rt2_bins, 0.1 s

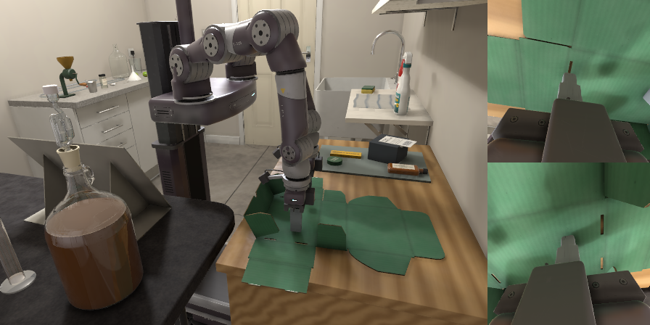R 412 -326 15, 1 -1 -100, 10 -99 1, 0. L 405 -156 32, 2 0 -100, 10 -100 0, 0. Base. Camera 578 -1034 519, -37 84 -40, 92 38 -5

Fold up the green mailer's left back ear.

0 128 128 128 128 128 128 255 129 145 129 128 124 128 255 128 128 128
